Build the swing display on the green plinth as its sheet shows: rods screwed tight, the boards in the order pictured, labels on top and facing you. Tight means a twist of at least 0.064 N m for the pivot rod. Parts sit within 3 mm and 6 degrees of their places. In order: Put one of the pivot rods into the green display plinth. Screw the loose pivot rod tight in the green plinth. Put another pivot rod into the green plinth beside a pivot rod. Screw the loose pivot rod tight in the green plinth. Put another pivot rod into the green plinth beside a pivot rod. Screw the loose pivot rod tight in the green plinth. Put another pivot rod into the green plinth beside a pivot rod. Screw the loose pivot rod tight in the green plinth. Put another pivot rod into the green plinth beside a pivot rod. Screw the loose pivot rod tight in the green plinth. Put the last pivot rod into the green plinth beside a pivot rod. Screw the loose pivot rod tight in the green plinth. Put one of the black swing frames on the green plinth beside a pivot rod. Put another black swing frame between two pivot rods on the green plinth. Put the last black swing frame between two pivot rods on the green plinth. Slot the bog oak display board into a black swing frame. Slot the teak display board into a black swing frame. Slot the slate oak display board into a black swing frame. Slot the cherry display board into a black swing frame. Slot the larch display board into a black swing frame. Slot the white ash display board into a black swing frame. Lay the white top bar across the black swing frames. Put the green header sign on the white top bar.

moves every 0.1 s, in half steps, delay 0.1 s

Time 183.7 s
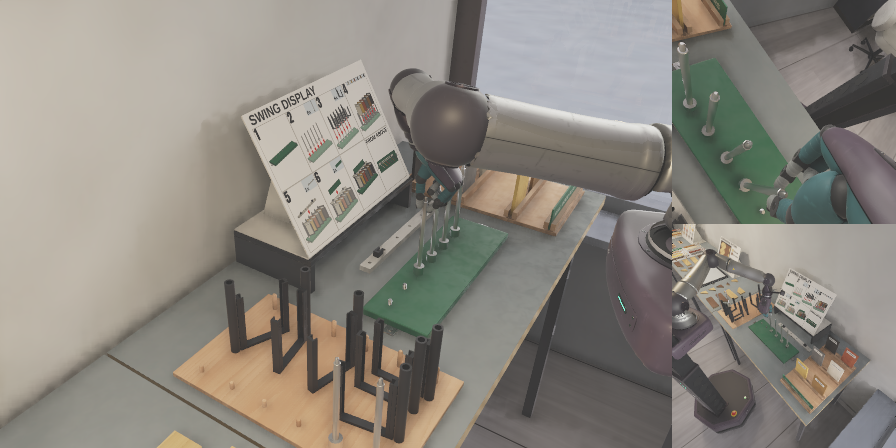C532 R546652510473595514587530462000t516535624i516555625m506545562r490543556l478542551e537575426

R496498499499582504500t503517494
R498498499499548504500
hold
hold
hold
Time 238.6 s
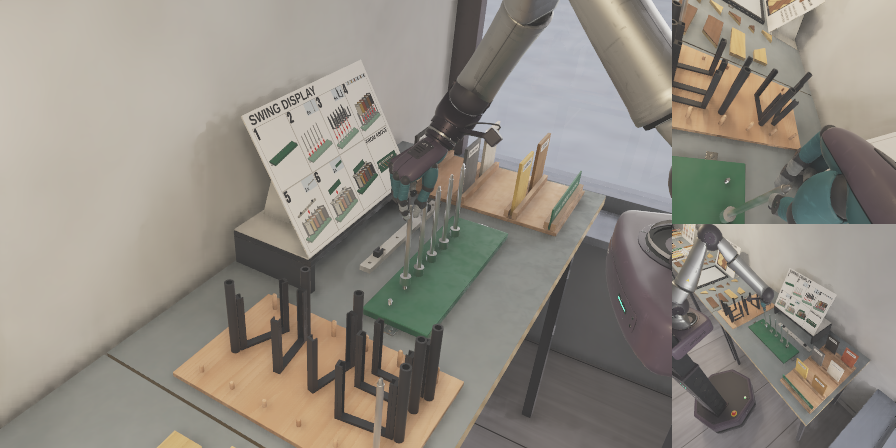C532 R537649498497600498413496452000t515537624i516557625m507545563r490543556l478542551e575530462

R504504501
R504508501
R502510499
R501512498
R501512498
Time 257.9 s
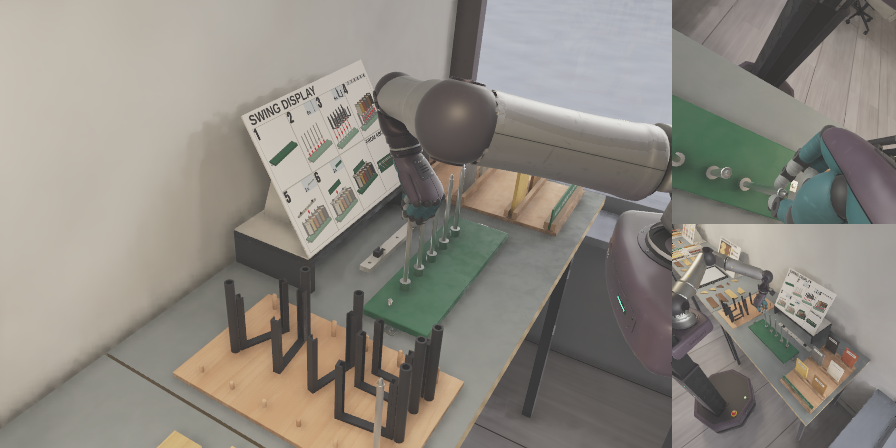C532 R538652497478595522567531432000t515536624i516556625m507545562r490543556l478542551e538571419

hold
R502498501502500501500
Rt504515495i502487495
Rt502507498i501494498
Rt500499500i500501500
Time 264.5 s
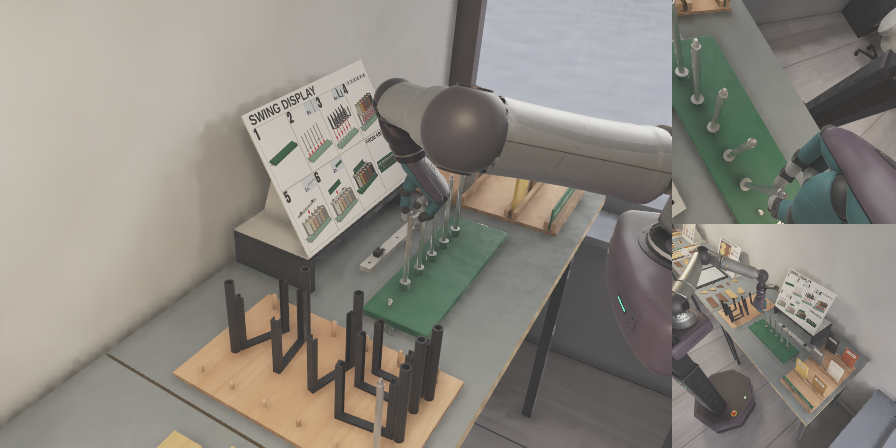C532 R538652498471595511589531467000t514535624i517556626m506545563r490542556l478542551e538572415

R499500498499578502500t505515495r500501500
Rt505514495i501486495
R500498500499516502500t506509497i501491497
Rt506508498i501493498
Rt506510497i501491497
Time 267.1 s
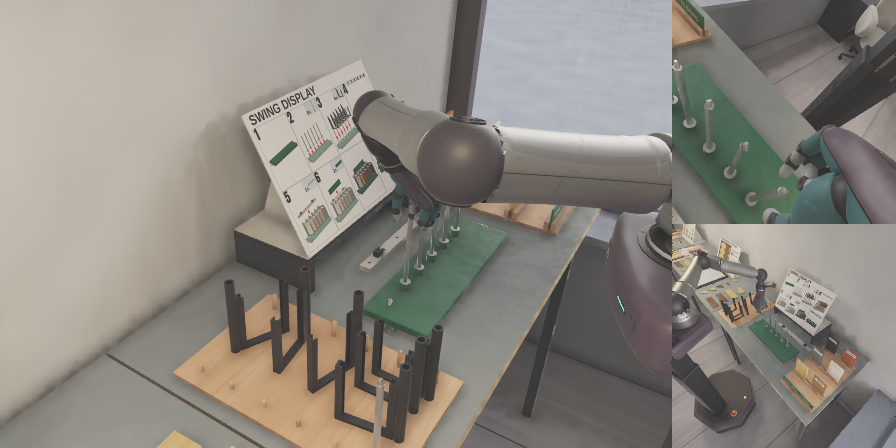C532 R538653497484597521598518491021t515522624i515572625m507544574r490540566l478539560e539580400

R505508497532406483500
R505508497534406489500
R504522499531416493500
R506552500522444496500
R506584502e508554481
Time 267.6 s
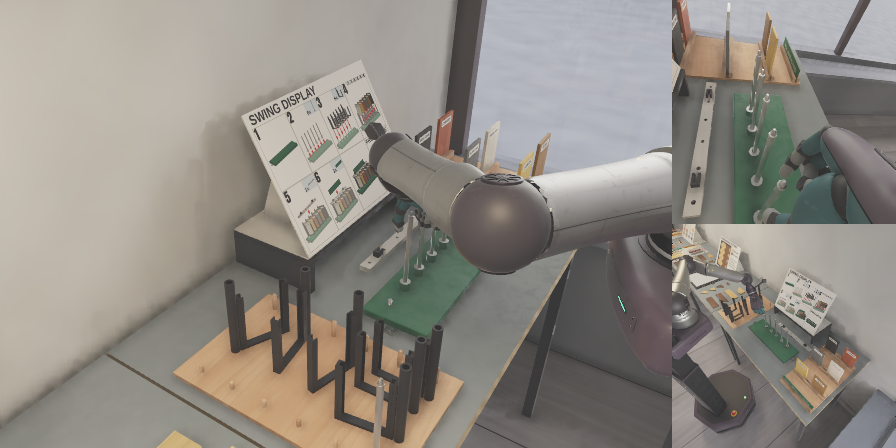C532 R538656497478593530584502555021t515522624i515572625m507544574r490540566l478539560e546586380

R503606503
R501610502
R504600501
R504584499e499556510
R504564499e500544508
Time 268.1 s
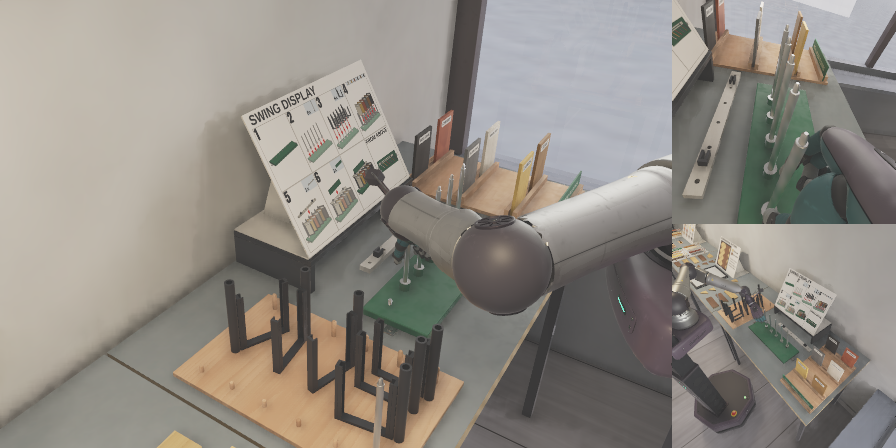C532 R538676497477592531580500560021t515522624i515572625m507544574r490540566l478539560e545599382

R502544501e500532506
R504524501e501520502
Re502510501
hold
hold
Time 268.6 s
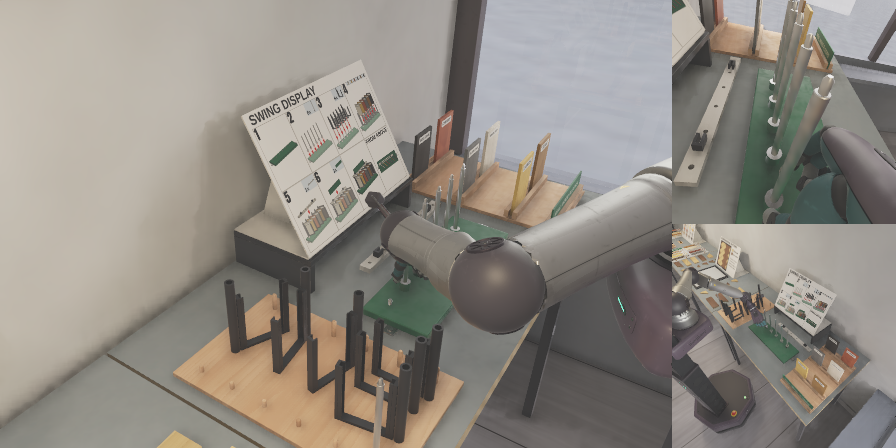C532 R538683497476592532580500560021t515522624i515572625m507544574r490540566l478539560e546603382

hold
R501500502
hold
R501502502
R499508502
R499516502
R499522502
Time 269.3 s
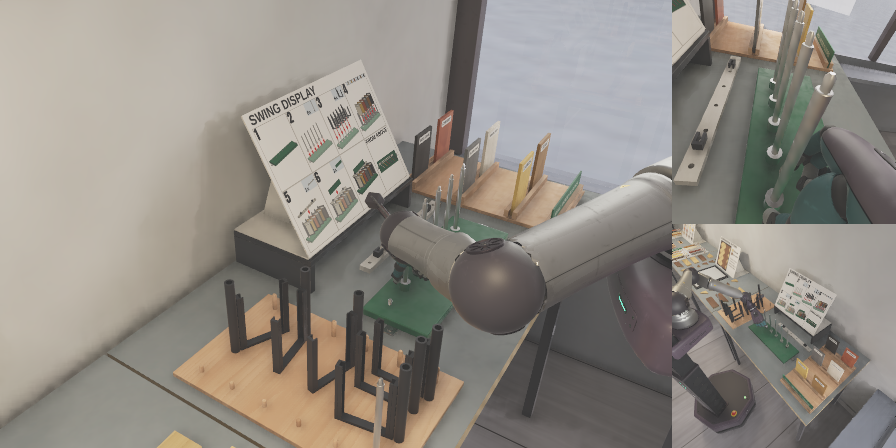C532 R538684497476592531580500560021t515522624i515572625m507544574r490540566l478539560e546604383

R501524502
R502522501
R502518501
hold
hold
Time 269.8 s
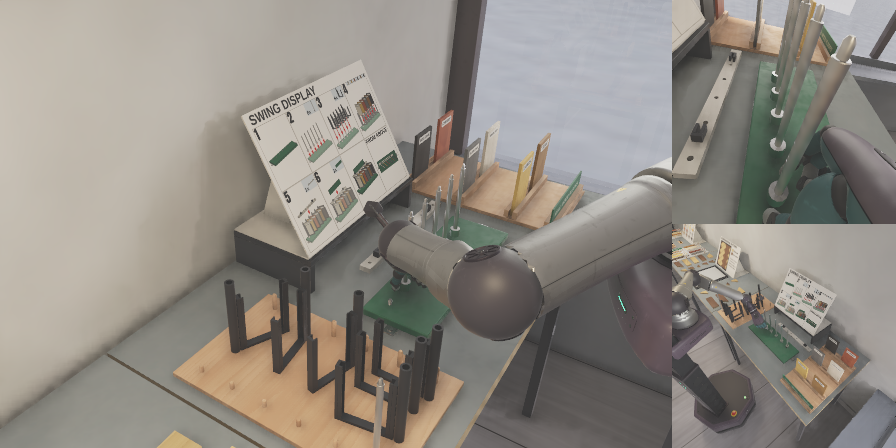C532 R538689497476592531580500560021t515522624i515572625m507544574r490540566l478539560e546607383

hold
Rt500504500i500495500
hold
Rt500504500i500495500
Rt500504500i500495500
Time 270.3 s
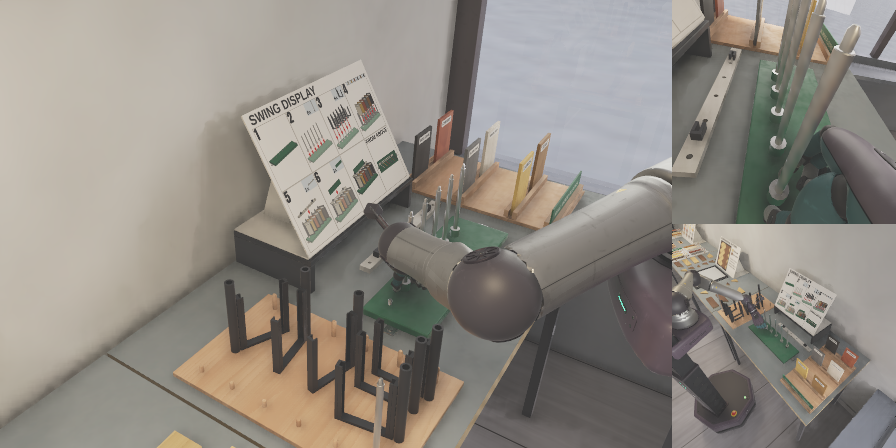C532 R538689497476592531580500560015t515526624i515568626m507544574r490540566l478539560e546607384

Ri500495500
Rt500504500i500494500
Rt500504500i500496500
Rt500504500i500499499
Rt500505499i501492498
Rt502512496i503484495m500500497r500500497l501501498
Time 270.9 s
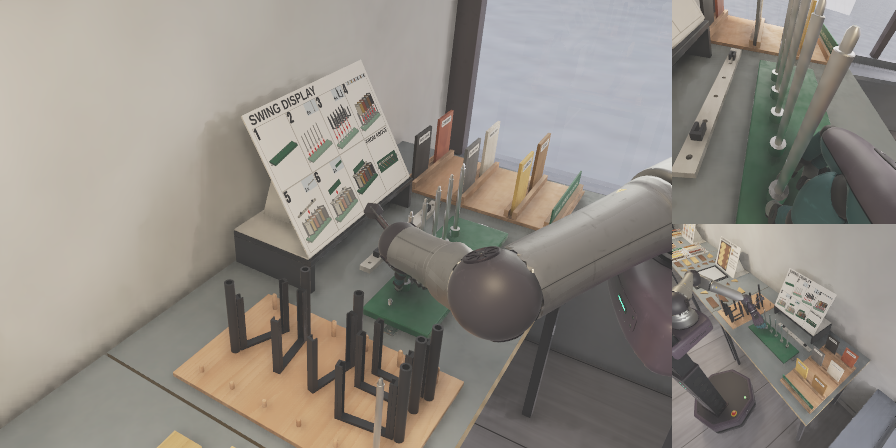C532 R538689497476592531580500560008t515530624i515563626m507544574r490540566l478539559e546607384

Rt502520493i504477492
Rm500500497r500500497l501501497
Rt503520493i504478491m500500497r500500497
Rm500500497l500500498
Rm500500497r500500497l500500498
hold
Ri499478491m500500497r500501497l500501498
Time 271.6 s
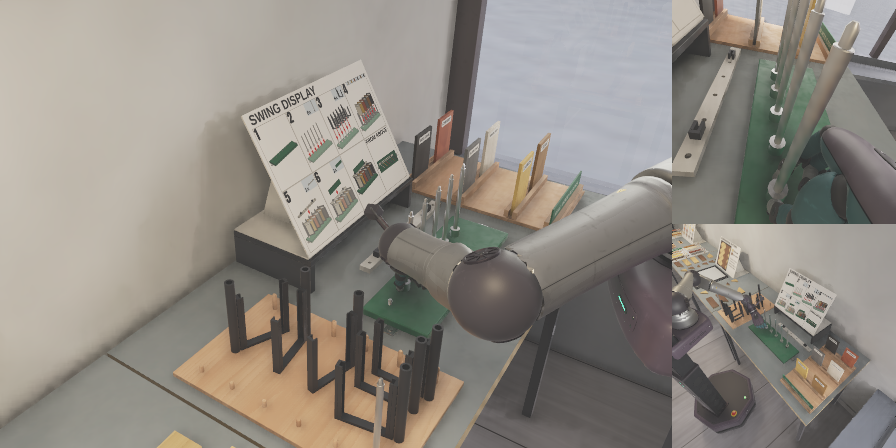C532 R538689497476592531580500560006t514532624i521561626m507544568r490540560l479540555e546607384

hold
Rt505519494m500500497r500501498l500501498
hold
Rt507519494m500501498r500501498l500501498
R501498502500504500500
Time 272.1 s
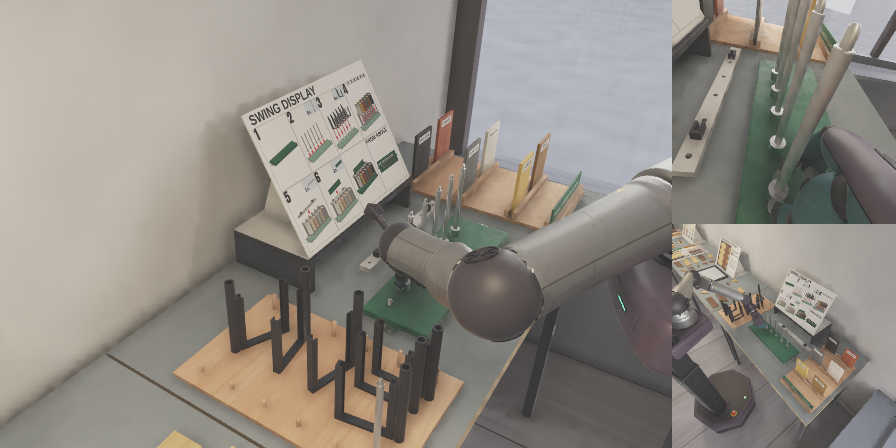C532 R538689497476592531580500560006t514532624i519561626m507544564r490541557l478541552e546607384

R499498502500508500500
R499498504500516500500
R499498504502526501500
R497498503500536500500t507520493r499501500
R497498503500542500500
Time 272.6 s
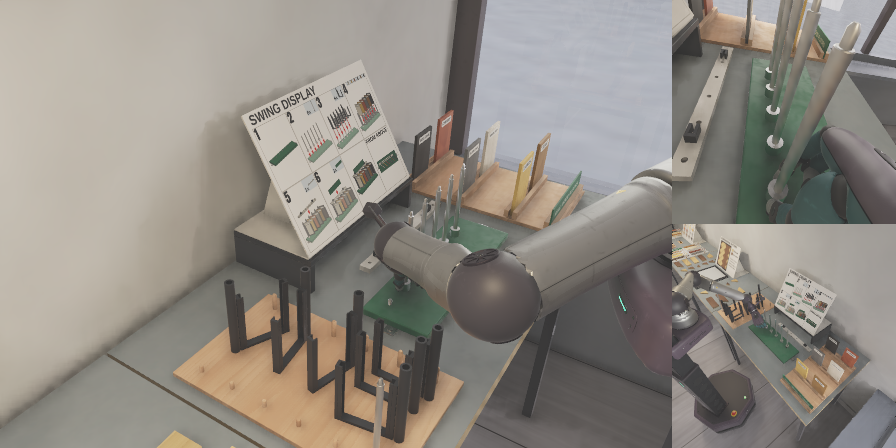C532 R538689497479592533585500552007t515531624i519561626m507545563r490542556l478542551e546609385

R497498503500546500500
R497498503502548501500
R497498503502548501500e486514542
R497498503500548500500
R499498504500548500500t509520493
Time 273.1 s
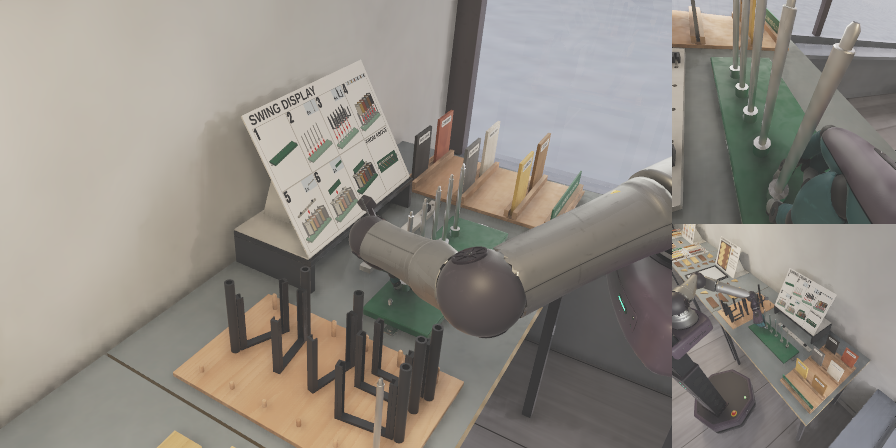C532 R537689497491592539597500523006t515532624i520561626m507545563r490543556l478542551e543611392

R499496502500548500500
R499496502500548500500
R498496501500548500500
R498496501500546500500e484500560
R499496502499542502500
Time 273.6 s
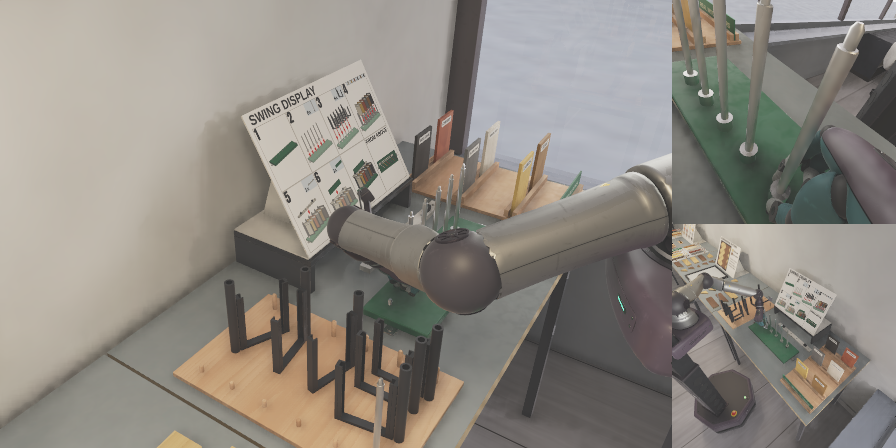C532 R537690498504592539599500489006t515532624i520561626m507545563r490543556l478542551e540611404

R499496502499534502500t510520493
R500496500498524501500
R500496500498514499500
hold
R500496500500504500500
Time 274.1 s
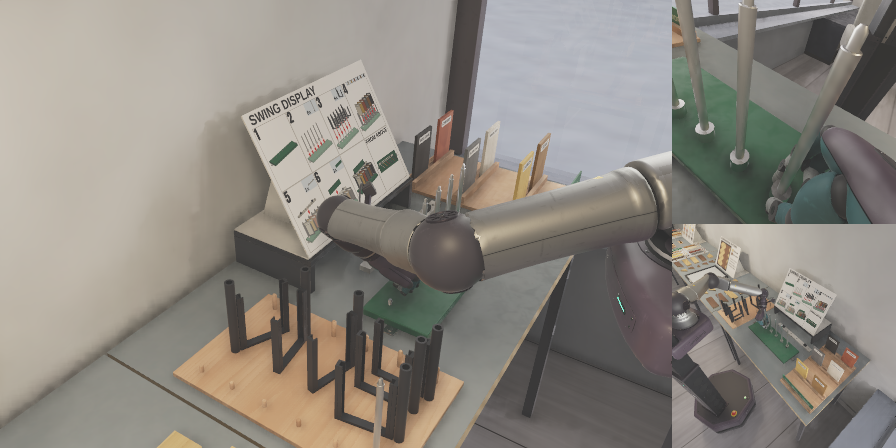C532 R537690498512592537596500470006t516532624i520561626m507545563r490543556l478542551e538611410

hold
hold
hold
Rt506512496i499485494
R501498498t498501500i500498500
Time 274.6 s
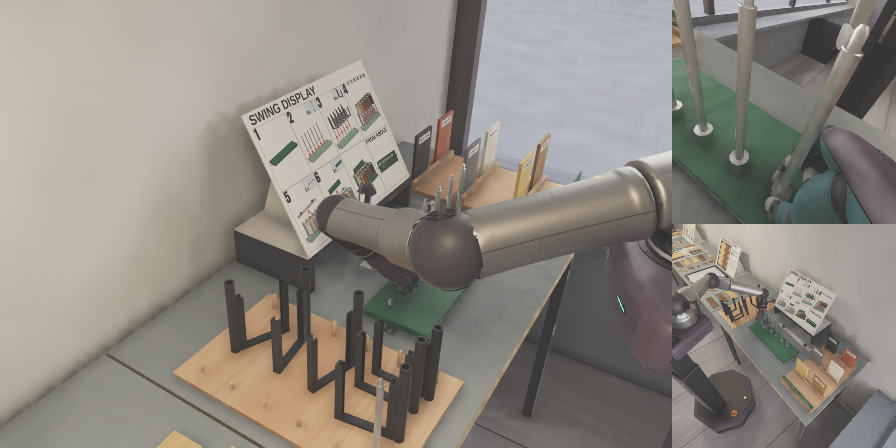C532 R537689498512592537595500469002t523535623i520560626m507545563r490543556l478542551e538611411

Rt493494501i501503501
Rt493493500i501505500
Rt495490500i500509499m500499502r500499501l500499501
Rt497490500i499511499m500499505r500497503l500500503
Rt498494501i496508500m500498507r500498506l500499504
